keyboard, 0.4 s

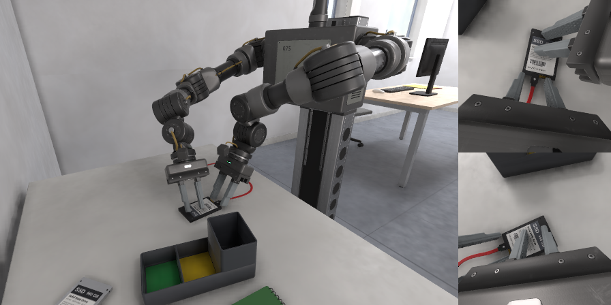R -94 397 571, 24 83 -51, -91 0 -42, 28. L -28 401 615, -42 85 -32, -61 0 80, 40. Camera 1149, 0 39 92, 100 0 0

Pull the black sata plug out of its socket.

L> a1 f1 s2
